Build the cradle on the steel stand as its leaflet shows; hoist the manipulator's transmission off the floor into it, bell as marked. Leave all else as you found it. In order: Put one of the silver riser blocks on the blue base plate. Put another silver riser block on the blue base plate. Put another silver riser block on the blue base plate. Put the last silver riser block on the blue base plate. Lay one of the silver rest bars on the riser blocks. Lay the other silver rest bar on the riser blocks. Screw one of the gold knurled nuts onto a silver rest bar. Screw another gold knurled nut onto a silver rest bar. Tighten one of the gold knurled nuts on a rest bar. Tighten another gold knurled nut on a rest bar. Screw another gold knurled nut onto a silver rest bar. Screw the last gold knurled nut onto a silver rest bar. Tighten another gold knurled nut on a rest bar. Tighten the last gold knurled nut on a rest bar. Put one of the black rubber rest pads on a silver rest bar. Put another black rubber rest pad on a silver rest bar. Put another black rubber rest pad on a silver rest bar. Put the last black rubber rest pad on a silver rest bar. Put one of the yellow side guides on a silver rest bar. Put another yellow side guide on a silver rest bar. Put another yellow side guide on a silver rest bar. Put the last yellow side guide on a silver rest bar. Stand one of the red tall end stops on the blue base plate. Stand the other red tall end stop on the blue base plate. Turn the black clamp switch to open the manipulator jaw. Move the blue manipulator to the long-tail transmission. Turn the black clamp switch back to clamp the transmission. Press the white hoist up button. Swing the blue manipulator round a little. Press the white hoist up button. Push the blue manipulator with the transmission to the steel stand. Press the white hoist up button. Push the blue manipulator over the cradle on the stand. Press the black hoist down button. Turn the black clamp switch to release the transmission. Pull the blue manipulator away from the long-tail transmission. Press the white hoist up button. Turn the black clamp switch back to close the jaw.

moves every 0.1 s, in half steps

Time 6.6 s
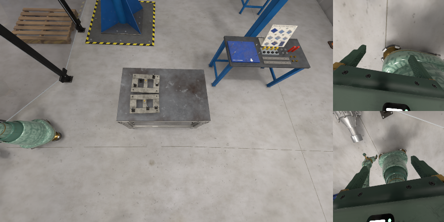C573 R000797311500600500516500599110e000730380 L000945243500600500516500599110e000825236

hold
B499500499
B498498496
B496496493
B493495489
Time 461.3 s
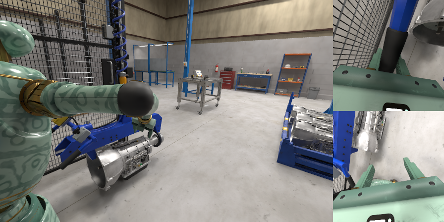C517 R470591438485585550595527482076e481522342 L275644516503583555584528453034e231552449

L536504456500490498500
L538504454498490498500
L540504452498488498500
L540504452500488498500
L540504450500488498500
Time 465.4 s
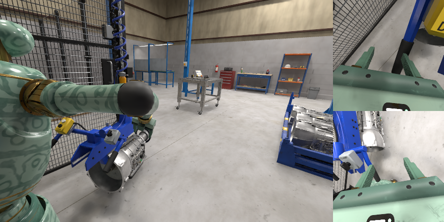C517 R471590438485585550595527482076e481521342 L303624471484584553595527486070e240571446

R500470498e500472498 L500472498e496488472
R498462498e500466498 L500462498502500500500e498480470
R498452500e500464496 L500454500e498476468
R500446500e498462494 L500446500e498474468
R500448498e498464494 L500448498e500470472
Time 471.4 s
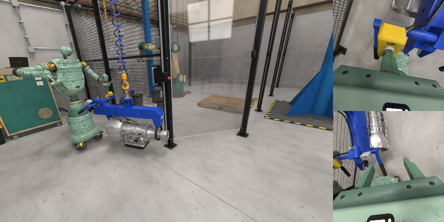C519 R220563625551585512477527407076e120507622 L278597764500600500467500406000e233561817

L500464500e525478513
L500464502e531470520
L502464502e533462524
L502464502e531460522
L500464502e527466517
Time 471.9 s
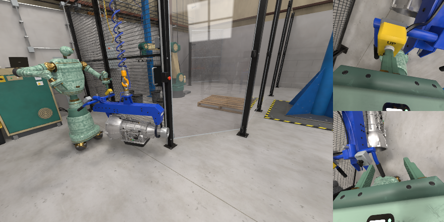C519 R220563625551585512477527407076e120507622 L278587764500600500467500406000e241552822

L500464500e527466515
L500464500e527462515
L500462502
L502462502
L502464502
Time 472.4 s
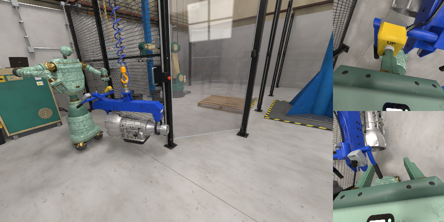C519 R220563625551585512477527407076e120507622 L278577764500600500467500406000e247543826

L502464500
L500464500
L500462500e520460509
L502464500e518460509
L502464502
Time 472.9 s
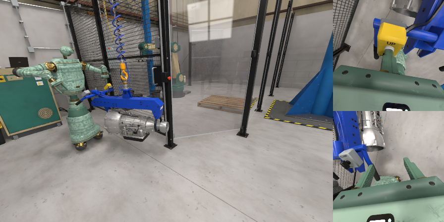C519 R220563625551585512477527407076e120507622 L278567764500600500467500406000e252533828

L500464502
L500464502
L502464500
L502464500
L500464500
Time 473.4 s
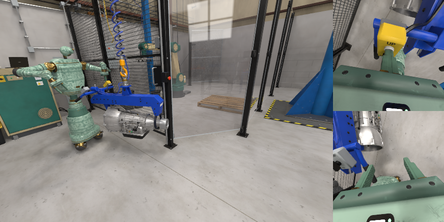C519 R220563625551585512477527407076e120507622 L278557764500600500467500406000e255525829

L500462500
L502464502
L502464502
L502464502
L502464500e508456504
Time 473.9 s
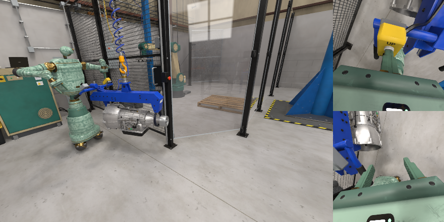C519 R220563625551585512477527407076e120507622 L278547764499600500467500406000e257516829

L502464500e506452506
L500464502
L500464502
L502464502
L502454500
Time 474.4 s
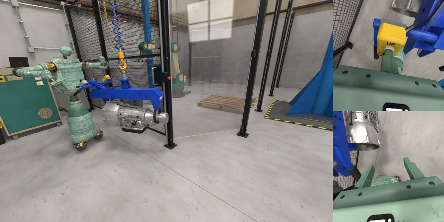C519 R220563625551585512477527407076e120507622 L279537764499600500467500406000e259505830

L502444500e500444502
L502434500e498434500
L500422502e494426500
L498420502500500498500e492426496
Re500500500 L498426500500500496500e488432499
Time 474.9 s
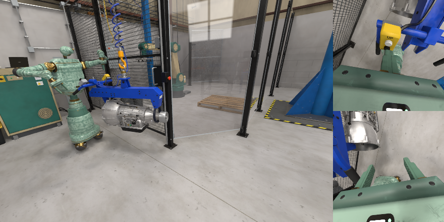C519 R220563625551585512477527407076e120507622 L279517764501600500467500406000e258487829

L498456500
L500486500
hold
hold
hold
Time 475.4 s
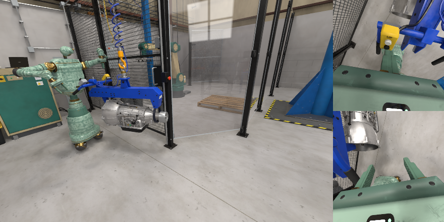C519 R220563625551585512477527407076e120507622 L279513764501600500467500406000e257482829

L498498500
hold
hold
hold
hold
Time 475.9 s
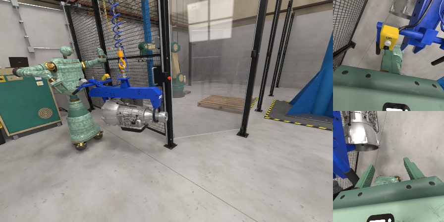C519 R220563625551585512477527407076e120507622 L279513764501600500467500406000e257482829

hold
R494504540512492495500 L465500530484502497540
R488510581524484491500 L435506557470506496540
R483508597527482487500 L429524570464508494540
R485508597529482487500 L439544563464508496538
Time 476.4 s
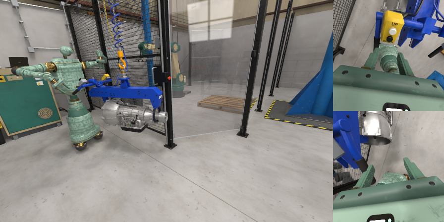C519 R218565642555577532490544411076e118505622 L266517775505597477462481409062e251490848

R485510593529482487500 L452560550466508496500
R485510591529482487500 L466568540466508496500
R485510593529480487500 L474572533464508496500
R486508587527482487500 L479572529464508496500
R491504553518490493500 L485578525464508494500
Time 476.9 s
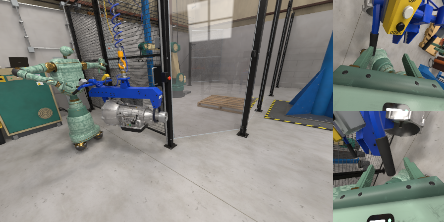C519 R214568666555559559510565425076e118507623 L259537785506584446454454424075e225502876

L487586523464508494500
L491592522464508494500
L495596522466508494500
L499600522468506494500
L501598522472504493500
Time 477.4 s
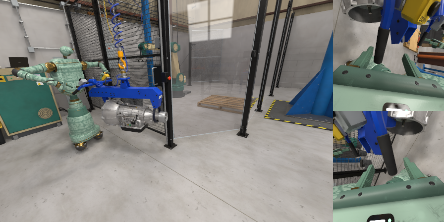C519 R214568666555559559510566426076e118508623 L257563790505561421446435446075e211498883

L501560516484500497500
L500518506496500498500
hold
hold
R504504506506496498500 L499508490494504502500
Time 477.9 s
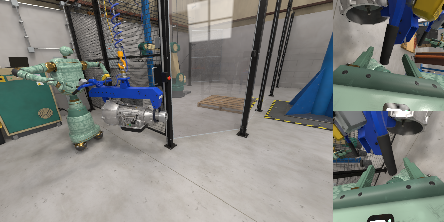C519 R214568666555558560511566426076e118508623 L257568791505557418445433450075e212500883

R509510512512492495500 L501514482488506505500
R513512513514492495500 L501516476486508505500
R511510511512492495500 L499514476486510505500
R506508510510494496500 L499510480490508503500
R504506508508496496500 L499506486494504500500e510518492
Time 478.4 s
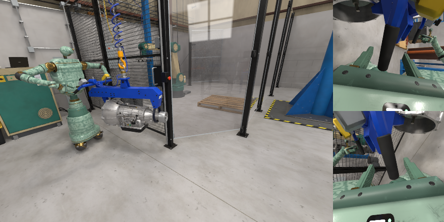C519 R217571670553548570519574435076e121517623 L257572785497547412444426462075e219507880

R504504506506496498500e502512502 L500506492494502502500e494532498
R504504506506496498500 L498508494494502502500e492532500
R504504506506498498500 L500510492494502502500e494536498
R504504506506498498500 L499508490494502502500
R506502506506496498500 L499504490494502502500
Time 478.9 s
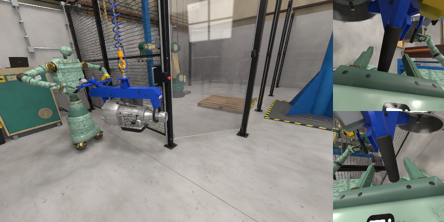C519 R218572671552543574523577440076e122521624 L257574782494543410445423468075e218514879

R504504506506496498500 L499506488494504502500
R506506508508496498500 L499508486
R513510519514492495500 L498514470498502500500
R519514529518488493500e523568523 L498518460498500500500
R524518537516490493500e523574529 L499514474
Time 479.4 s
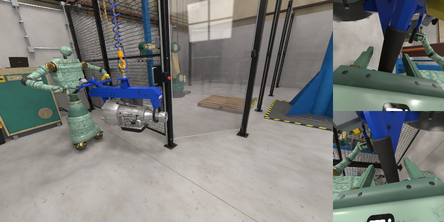C519 R222575676547531583530582452076e127532627 L257578775491540409445422471075e220523876

R522516537510494496500e521560527
R513508523504498498500
L498498500
hold
R498500500500500500460 L500500500500500500460
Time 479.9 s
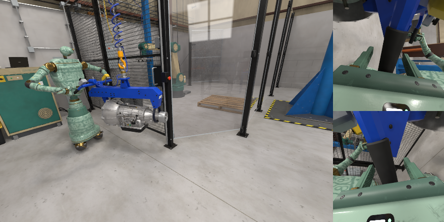C519 R224577680546528584532583455070e130540631 L257578775492540409445422471075e220523875

R500498502500500500460 L500500500500500500460
R500498500500500500460 L500500500500500500460
R500500500500500500465 L498500500500500500460
L500500500500500500465
L498498500
hold
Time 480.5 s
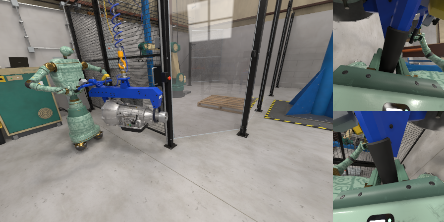C519 R225576680546528584532583455034e130540631 L257578775492540409445422471033e220524875

hold
hold
B499500498
B499499496
B498497494
B497496491
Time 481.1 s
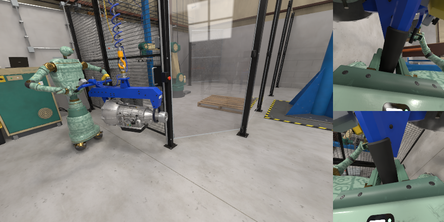C519 R224576679547528584532583454034e129541631 L256578774491540409445421472033e220523875

B497495488
R484502497 B496494485
B495493483
B495493483
B495493482
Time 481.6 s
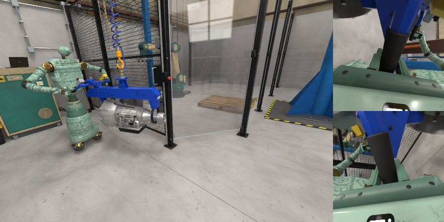C519 R218576673552528581531582452034e120541630 L252578768485540410445421474033e222522870

B495493482
B495493483
R508502502502498500500 L500498504502498500500
L500496506502498500500
hold
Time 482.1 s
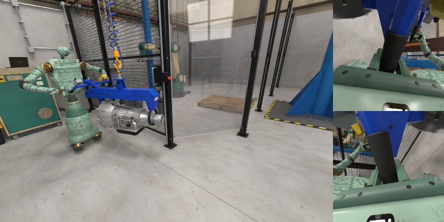C519 R214576671553528580530582452034e115541630 L252579763483540410444421476033e224524866

hold
R516494505500500500500
R514490505
L489492513
hold
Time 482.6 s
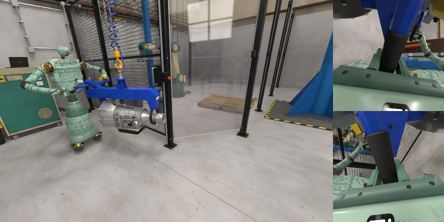C519 R216578672551527581531582453034e118542630 L252579766485541410444421474033e223522868

hold
hold
R496498500500500500500 L504500498500500500500 B500500500
L508502496
hold
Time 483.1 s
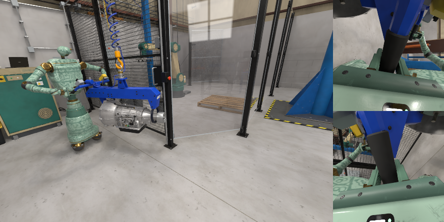C519 R217578673552527581532582453034e119543631 L250578768486541410445421473033e222520869

hold
hold
hold
hold
hold
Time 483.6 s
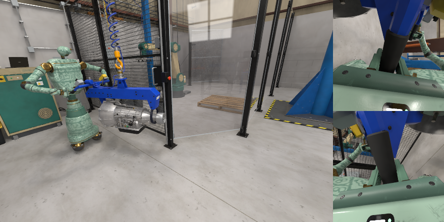C519 R216578672553527580531582452034e118543631 L251578766484541410444421474033e223522868

hold
hold
hold
hold
hold
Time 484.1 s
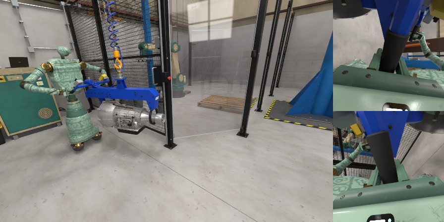C519 R215577672553528580530582452034e116542630 L251579765484540410444421474033e223523867

hold
L498498508
hold
hold
hold
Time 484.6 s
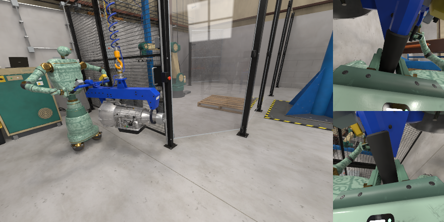C519 R216578673551527581531582453034e118542630 L251578767486541410444421473033e223522868

L498500502500500500500
hold
hold
hold
L500500498
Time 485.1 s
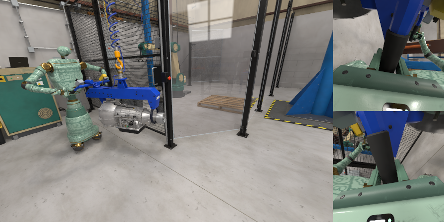C519 R216578673551527582532582453034e119543631 L251578767486541410444421473033e222521869

hold
hold
hold
hold
hold
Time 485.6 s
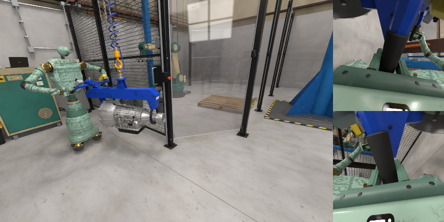C519 R215578672552527581531582452034e118542630 L251578766485541410444421474033e223522868

hold
R504500502
hold
hold
L498500504
R502498504 L498502504
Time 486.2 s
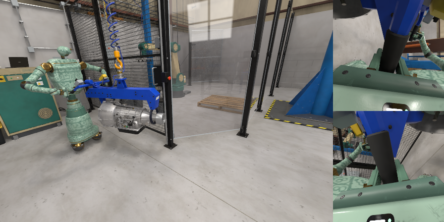C519 R216578672552527581531582452034e118542630 L251578766485541410444421474033e223522868

R498498504500500500500 L498502504500500500500
R494496504 Le494508500
R490496504500502502500 L498502502500502500500
R488494505 L498504502500504500500
R484492505500504502500
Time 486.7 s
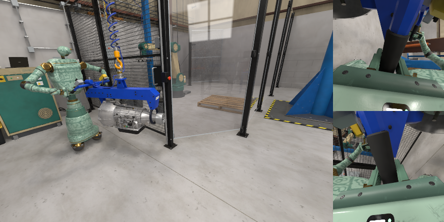C519 R215578674553527580531582452034e117542630 L251578767484541410444421474033e222523869

R480492505498504502500 L500504498498506502500
R476492505498504502500
R474490505498506502500 L502504496498506500500
R474490505 L502506494498506500500
R472492505500504502500 L502506494500506500500
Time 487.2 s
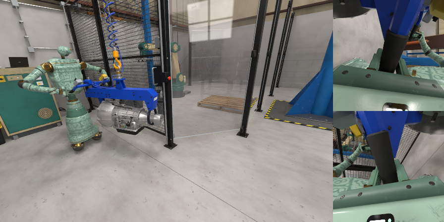C519 R212577676556529577528582450034e112539630 L251578768480540410444420477033e222523868

R472492503500504502500e468488502 L502506492500506500500
R470496504500504500500e468492506 L502506492500506500500
R470498504502504500500e470492506 L501506490500506498500
R470502502502502500500e470494508 L499506490502504498500
R470504502504502500500e472498509 L499506488502504498500
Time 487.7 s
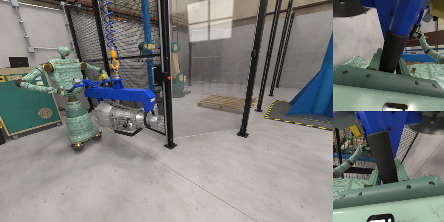C519 R207576676561530574524581447034e105537631 L250578767475539411443420481033e223526866

R470508500504502500500e475502511 L499506488502504498500
R474510501e477506513 L501506488502504496500
R476512499504500500500e479508513 L503506488
R480512499504500500500e483510513 L505506488502502496500
R484512497504500500500e487510513 L507506488
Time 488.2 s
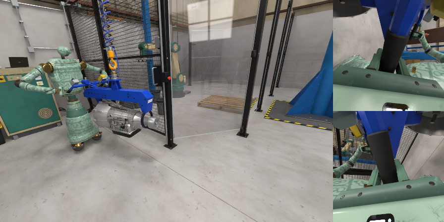C519 R204576676563529572523581447034e100538633 L250579765472540413442420482033e224527865

R488510497 L509506488
R494508494 L511506487500500498500
R500506494 L513506489
R504506494502496500500 L514506491
R508504492 L514506491500496498500
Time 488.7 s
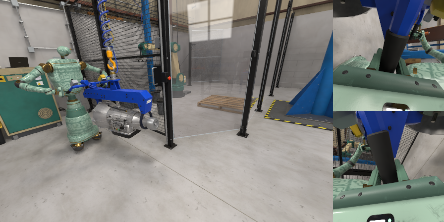C519 R203578674564528572523581447034e099539634 L251579762471540413441421483033e226530863

R512504491502496500500 L514506493
R516506491 L512506495500494498500
R518506491502494500500 L510504497
R519506489 L508504498500494498500
R521506489502496498500 L508504500
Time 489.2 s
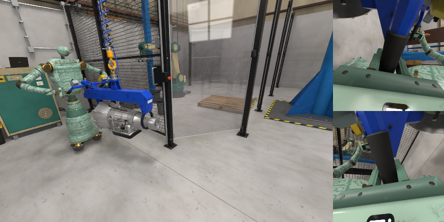C519 R206579672562528573525582448034e103541634 L254580760473540412441421482033e227532861

R523506489502496498500 L508504500500494498500
R523506489502496498500 L508504500
R523506489 L508504500502496498500
R522506491500498498500 L508504500500496498500
R518506491
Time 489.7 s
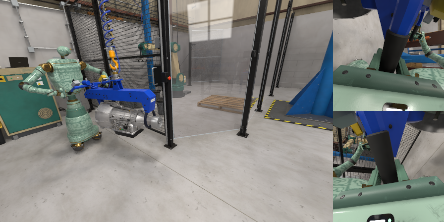C519 R210580670559527576528582450034e109545635 L255580760477541412441422479033e226532861

R516504491500500500500 L506504500500498500500
hold
R508502494500502500500 L506504498500500500500
hold
hold
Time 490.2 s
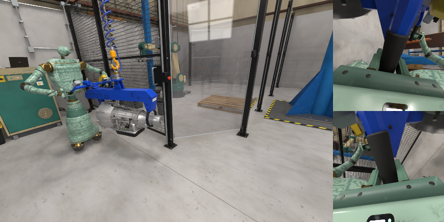C519 R212580669558526577529582450034e111546635 L255580760479541411441422478033e226531862

hold
hold
hold
hold
hold
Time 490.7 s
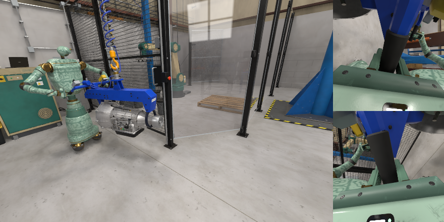C519 R211580669559527576528582450034e109545635 L255580759478541411441422479033e226532861

L508504500
hold
hold
hold
hold
